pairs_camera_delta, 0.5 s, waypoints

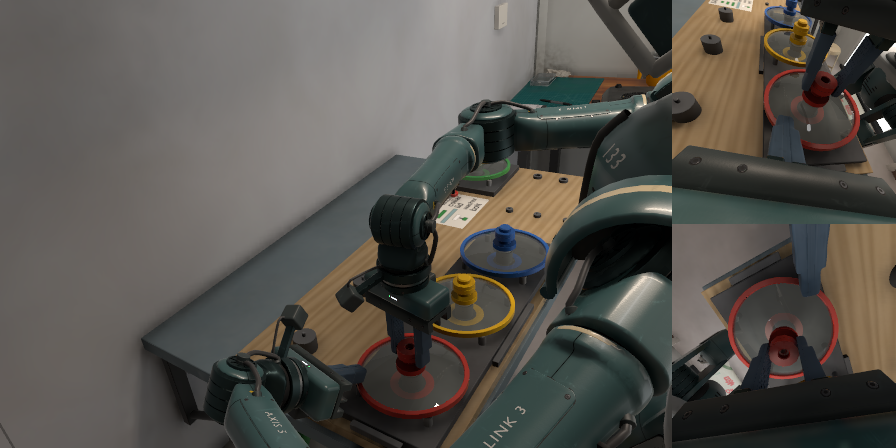R 104 177 766, 12 87 48, -67 -29 68, 34. L 28 212 770, 69 11 72, 67 30 -68, 0. Base. Camera 1478, -12 -87 -48

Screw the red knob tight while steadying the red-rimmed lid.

R: position x=-1 y=+1 z=+1 rotation rx=+7.1 ry=+52.8 rz=+29.3 grip=-33 | L: position x=+3 y=+13 z=+5 rotation rx=-1.7 ry=-0.1 rz=+0.6 | base forward=+0 left=+0 turn_left=+0.0
